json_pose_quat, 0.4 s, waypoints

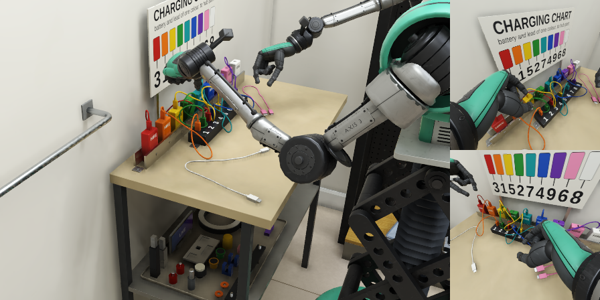R 491 -236 135, -1 62 -79, 100 8 5, 11, tips 15 29 125, 15 65 125, 7 44 74, -10 41 66, -21 39 60. L 598 24 206, 1 -57 -82, -90 35 -25, 10, tips 15 -29 125, 15 -64 125, 6 -44 74, -10 -40 66, -21 -39 60. Base. Camera 23 1179 744, 33 -80 -50, -92 -40 4
{"right": {"position": [0.491, -0.236, 0.135], "rotation": [0.225, -0.635, -0.700, -0.238], "gripper": 0.011, "thumb": [0.015, 0.029, 0.125], "index": [0.015, 0.065, 0.125], "middle": [0.007, 0.044, 0.074], "ring": [-0.010, 0.041, 0.066], "little": [-0.021, 0.039, 0.060]}, "left": {"position": [0.598, 0.024, 0.206], "rotation": [0.154, 0.509, -0.808, 0.253], "gripper": 0.010, "thumb": [0.015, -0.029, 0.125], "index": [0.015, -0.064, 0.125], "middle": [0.006, -0.044, 0.074], "ring": [-0.010, -0.040, 0.066], "little": [-0.021, -0.039, 0.060]}, "base": [0.000, 0.000, 0.000]}

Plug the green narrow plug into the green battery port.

{"right": {"position": [0.491, -0.235, 0.135], "rotation": [0.225, -0.634, -0.700, -0.237], "gripper": 0.010, "index": [0.015, 0.065, 0.126]}, "left": {"position": [0.644, -0.064, 0.194], "rotation": [0.176, 0.560, -0.778, 0.225], "thumb": [0.015, -0.029, 0.124], "index": [0.015, -0.065, 0.125]}}
